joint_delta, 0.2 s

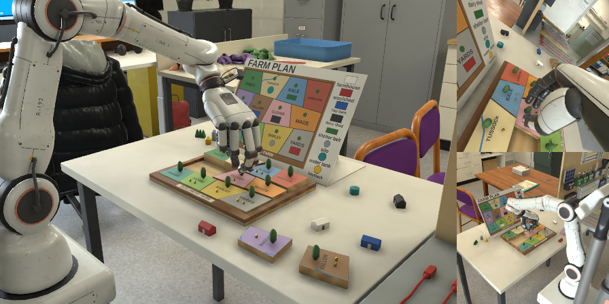R joints -4 12 102 -69 97 86, 557 -118 860, -1 -6 -100, -18 -98 6, 23, tips 21 44 177, 34 89 179, 9 89 178, -14 58 91, -30 56 84. Torso joints 315. Base. Camera -195 -837 1284, 66 67 -35, 71 -70 -1

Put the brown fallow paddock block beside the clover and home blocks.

R502487488491521470501t500499500i500500500m500500500r500500501l500500500 B500500500
